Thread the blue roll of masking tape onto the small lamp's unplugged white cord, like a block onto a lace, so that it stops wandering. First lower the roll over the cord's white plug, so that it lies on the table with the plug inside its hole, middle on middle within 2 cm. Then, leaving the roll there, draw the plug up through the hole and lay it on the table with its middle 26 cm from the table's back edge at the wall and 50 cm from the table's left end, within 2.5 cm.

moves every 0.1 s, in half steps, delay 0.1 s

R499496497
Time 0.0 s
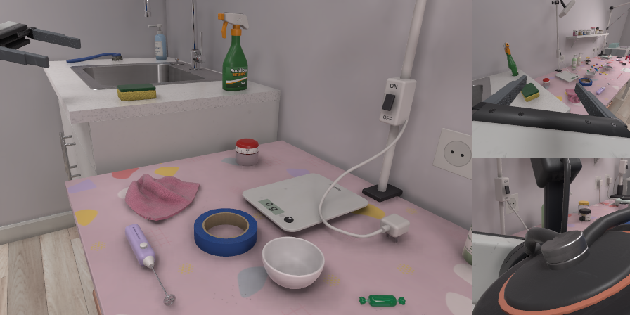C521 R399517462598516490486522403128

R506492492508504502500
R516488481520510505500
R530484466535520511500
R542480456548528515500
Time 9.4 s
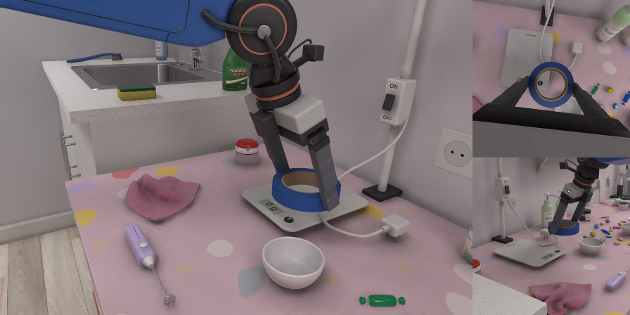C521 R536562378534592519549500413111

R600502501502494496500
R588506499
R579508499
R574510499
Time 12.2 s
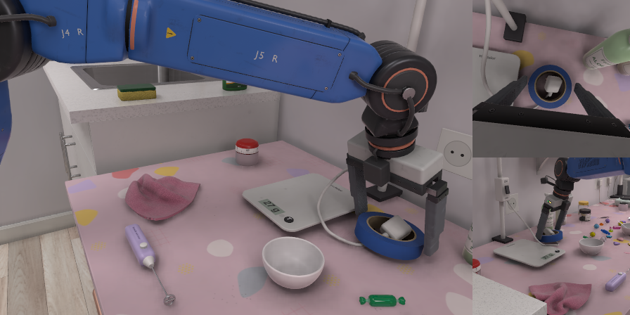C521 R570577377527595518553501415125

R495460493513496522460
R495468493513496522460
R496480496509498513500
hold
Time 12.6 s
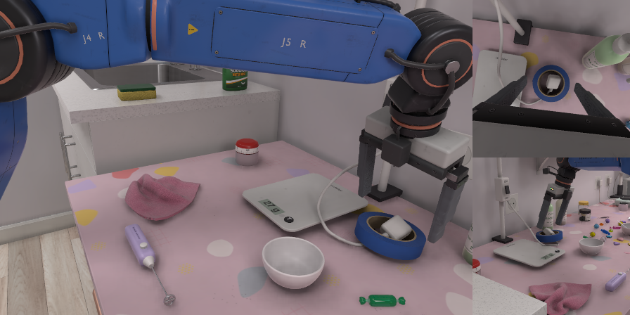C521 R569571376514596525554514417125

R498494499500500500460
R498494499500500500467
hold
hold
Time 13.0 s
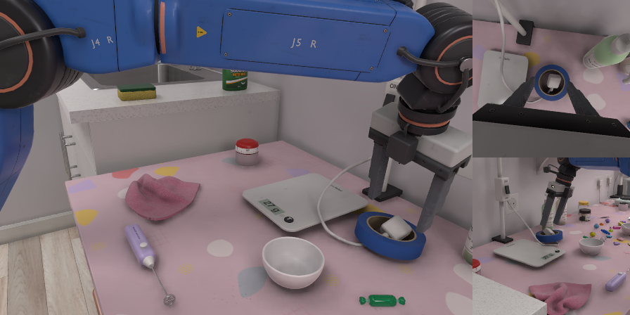C521 R569570376512596527554516417055

R498496499
hold
hold
R498502495509504496493
R498510490517508493500
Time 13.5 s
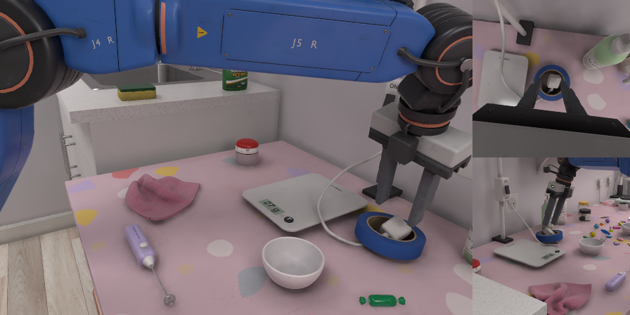C521 R569570376513595528553517417052

R499514488522510491500
R501516494522508491500
R501516498517506493500
R501514503
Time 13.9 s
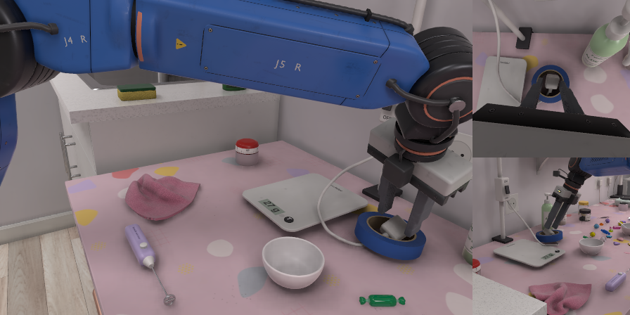C521 R570574374520589541550526417045

R501516507
R501514507
R500510504
R500510504499500502460
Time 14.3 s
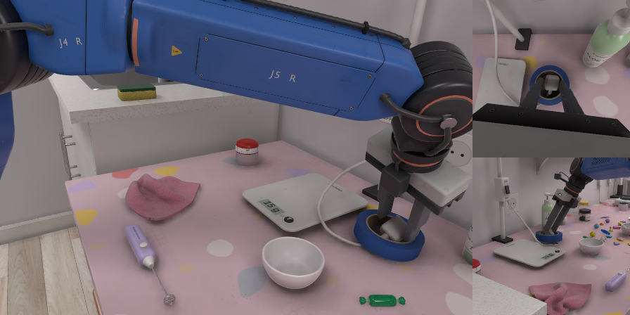C521 R570576375521589541550526417045

R501510503501500503460
R499508502502498501460
hold
R499508502502500501465
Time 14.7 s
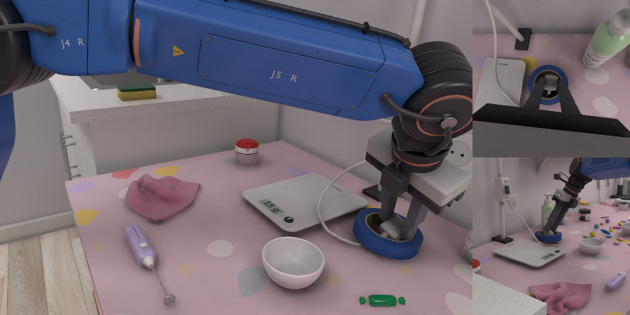C521 R570576376521589541550526418035

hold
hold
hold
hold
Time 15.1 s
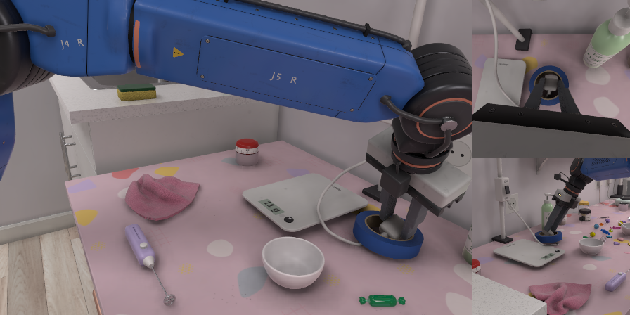C521 R570576376521588542550527418035

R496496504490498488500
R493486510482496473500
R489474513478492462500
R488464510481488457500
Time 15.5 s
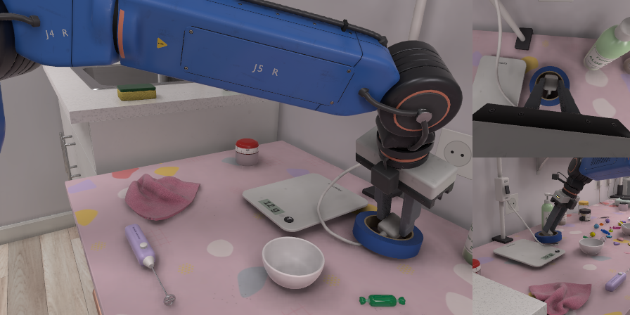C521 R569575377533588534555511417035

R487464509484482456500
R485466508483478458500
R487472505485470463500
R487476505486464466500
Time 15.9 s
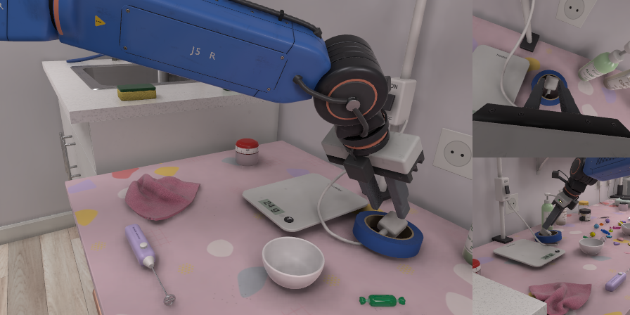C521 R567569379552579531567484428035

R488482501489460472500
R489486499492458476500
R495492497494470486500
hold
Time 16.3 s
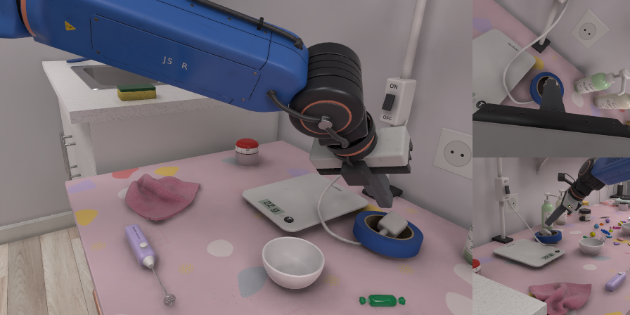C521 R566567379555573540580468449000

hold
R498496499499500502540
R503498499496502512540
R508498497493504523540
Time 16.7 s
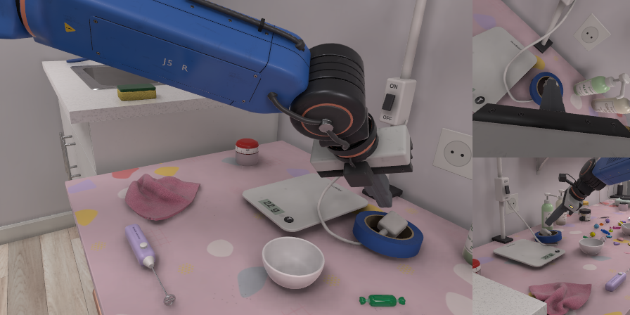C521 R566567380553575540581469450000

R513502495490506538540
R514502494488506543540
R516502495486508547540
R514500494487508545524
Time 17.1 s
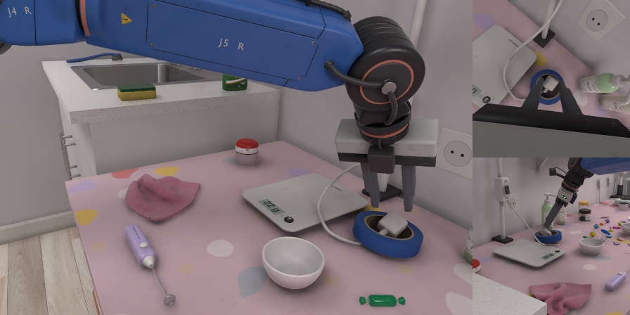C521 R568568379535588532584486448055

R510500494488506537500
R505498494492504525500
R501494498496502513500
hold
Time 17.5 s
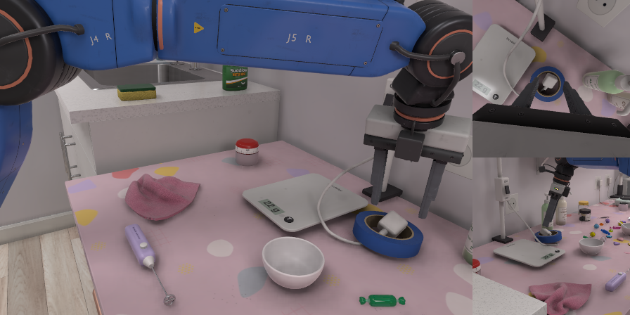C521 R571569378514596524583502445064

hold
hold
R495502497504510506479
R493510496505522512500
R491516496506528514500
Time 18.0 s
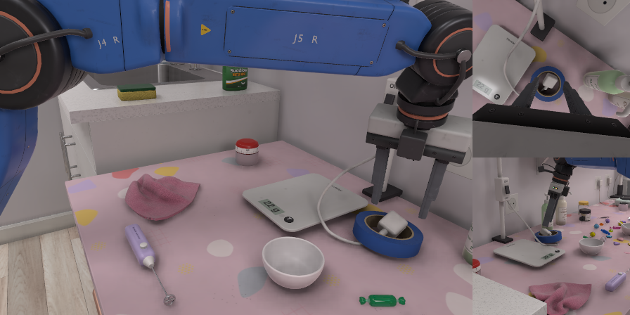C521 R570569378512596525581505441064

R488514496508530515500
R489514495508530515500
R493514496506526514500
R496514500504516509500
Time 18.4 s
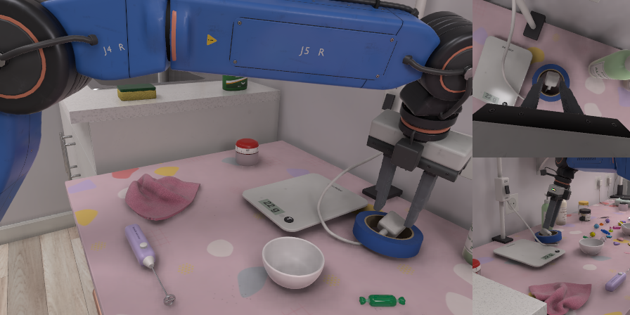C521 R569573377507596528565516426043

R496512503
R496512503
R498514504
R500514504
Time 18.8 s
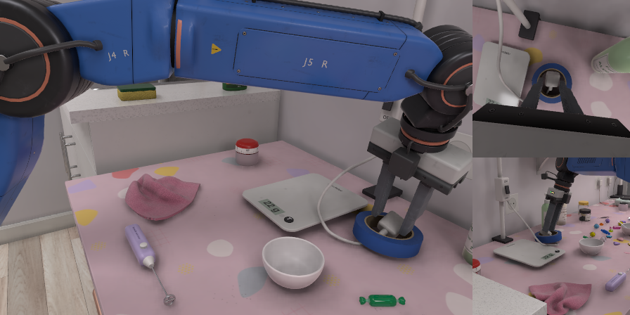C521 R568576378506596529561519423043

R500512504
hold
R497500501
hold
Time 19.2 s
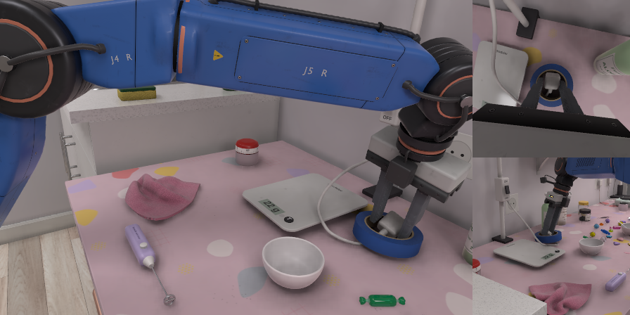C521 R569580379506596529562519424043

R498496499500500500460
R498494499500500500460
R498494499500500500460
hold
hold
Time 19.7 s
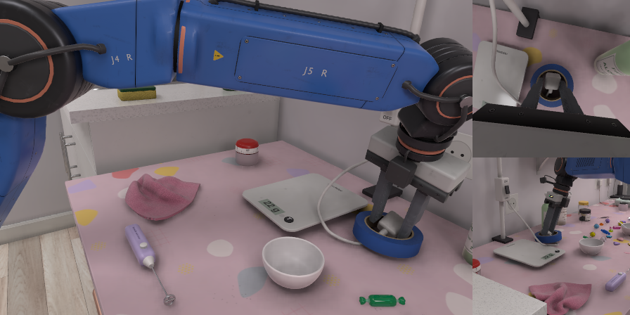C521 R569580379506596529562519424036

R496496498500500500490
R496496498500500500490
R498496499500500500490
hold
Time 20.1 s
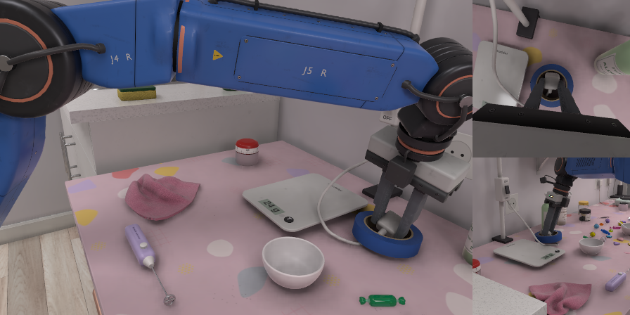C521 R569580379506596529561519424036

hold
hold
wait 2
R496490498499502484500
R496482498497504470500
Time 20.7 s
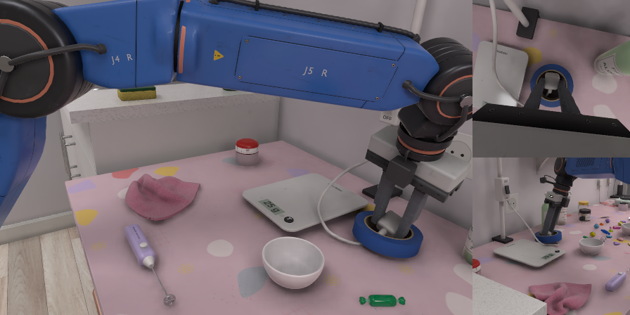C521 R569580379506596528562519423036

R494472499495502457500
R494468499495500451500
R492466498496494449500
R490468497495486451500
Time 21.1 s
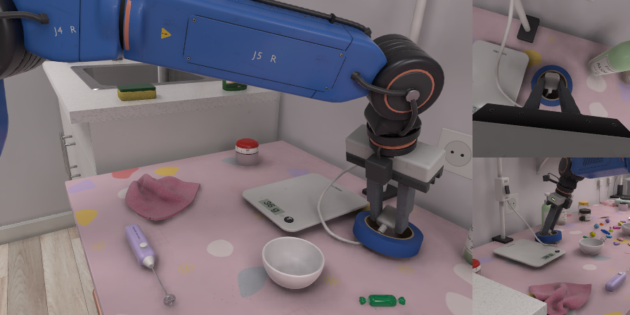C521 R568576379534590526564498423036

R491472496493478456500
R491474496490472462500
R491480496490464471500
R493486496490458475500
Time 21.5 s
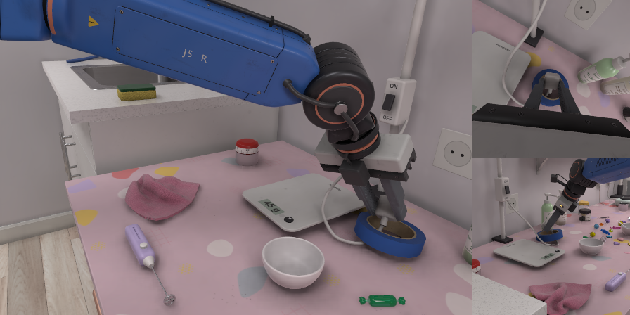C521 R567572378553580528570477433036

R494488495495454479500
R495488497496454480500
R495490497497452483500
R495492497499452484500
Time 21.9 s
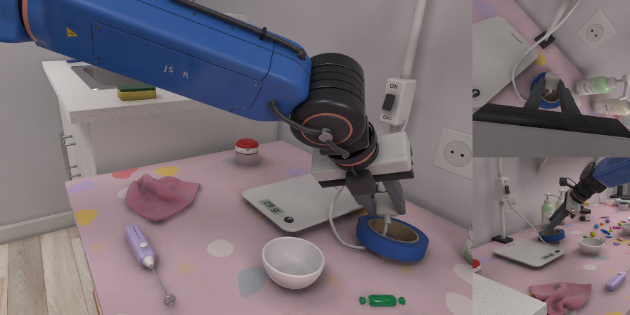C521 R566570378554572543583460462036

R495490497503450486500
R493490496503450486500
R491492496502450487500
R489490495502452487500
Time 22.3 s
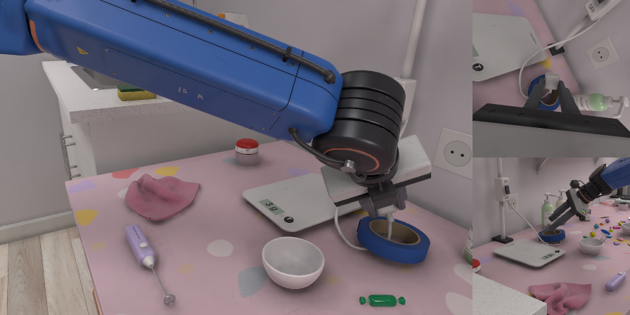C521 R565569378543567560587452491036

R487490494499452484500
R484490492496454480500
R481490488492456476500
R480490486491458473500
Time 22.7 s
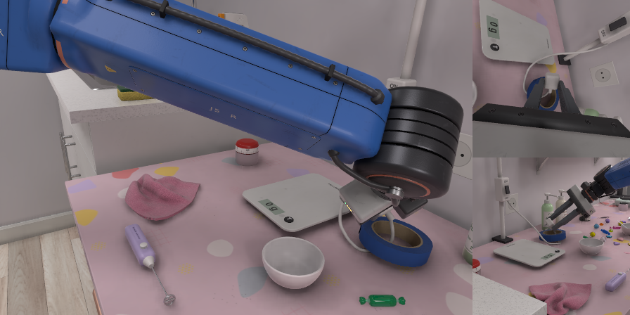C521 R563568377530564570581444517036

R479490483492460471500
R479492483493460470500
R479492483493460470500
R481492484494460472500
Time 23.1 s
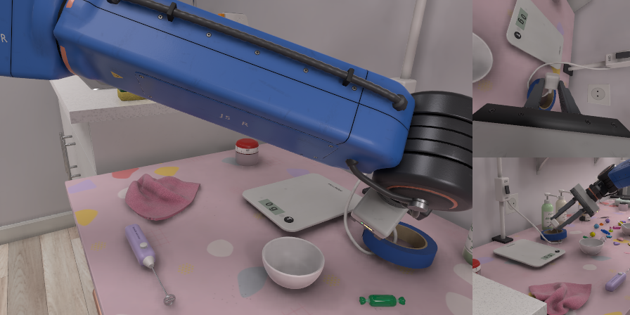C521 R559567374522563574560431541036

R482492487496464476500
R485494490497468483500
R489494495498480490500
hold
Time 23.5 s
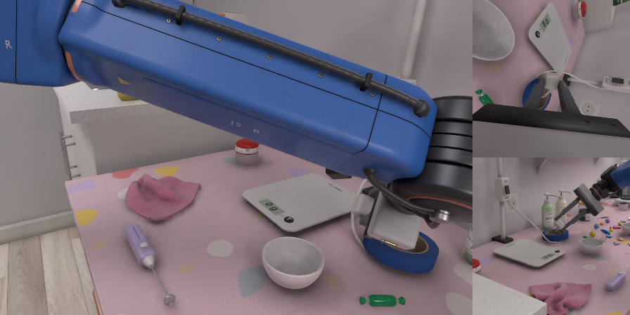C521 R555567371512563577533424557036

hold
hold
R494500495496490489500
R487504489491480478500
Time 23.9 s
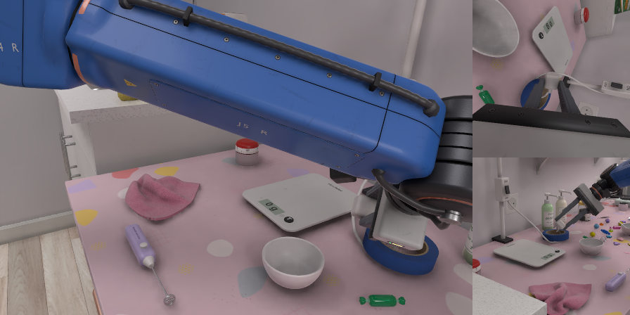C521 R555567371512563577531424557036

R485506486488472470500
R484508483487468467500
R482510482488466465500
R480510481487464467500
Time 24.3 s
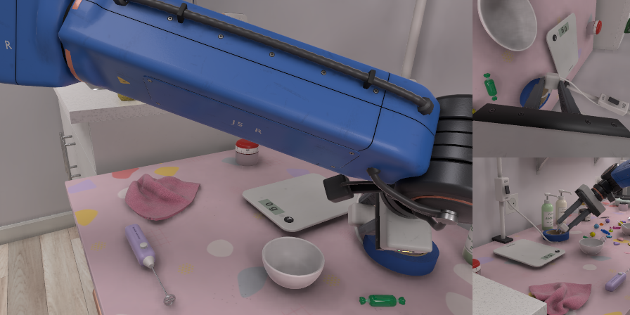C521 R553569368510566574502425567036

R479508483489462468500
R481510484490460471500
R483510485492458471500
R483510485493456474500
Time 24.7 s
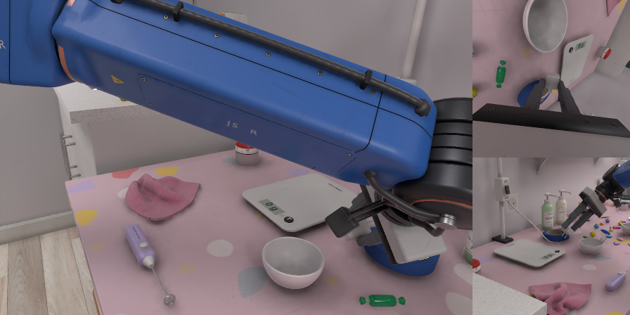C521 R549572366506569572471433568036

R484508488494454477500
R486506488492454480500
R488504492491454482500
R489502495490452484500
